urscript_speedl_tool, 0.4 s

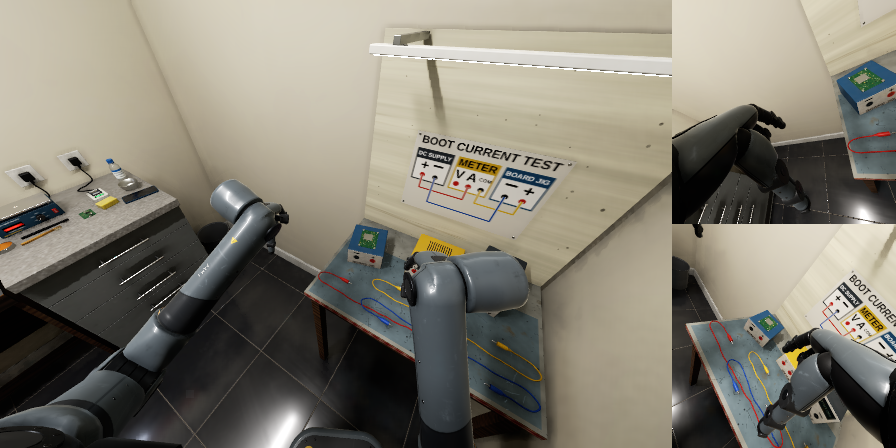R 180 441 268, 0 100 1, 7 -1 100, 71, tips 17 -13 122, 29 105 124, 6 44 75, -13 40 67. L -170 459 453, 0 100 1, -7 1 -100, 71, tips 17 13 122, 29 -105 124, 6 -44 75, -13 -40 67. Base. Camera 745, 0 68 73, 100 0 0

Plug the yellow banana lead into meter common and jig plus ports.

speedl(in_tool([0.000, 0.001, 0.000, 0.00, 0.00, 0.00]), a=5) # right
rq_move(67) # right
set_thumb([0.000, 0.000, 0.000]) # right
set_index([0.000, 0.000, 0.000]) # right
set_middle([0.000, 0.000, 0.000]) # right
set_ring([0.000, 0.000, 0.000]) # right
speedl(in_tool([-0.001, -0.002, 0.001, 0.00, 0.00, 0.00]), a=5) # left
rq_move(67) # left
set_thumb([0.000, 0.000, 0.000]) # left
set_index([0.000, 0.000, 0.000]) # left
set_middle([0.000, 0.000, 0.000]) # left
set_ring([0.000, 0.000, 0.000]) # left
set_base([0.231, 0.000, 0.001])
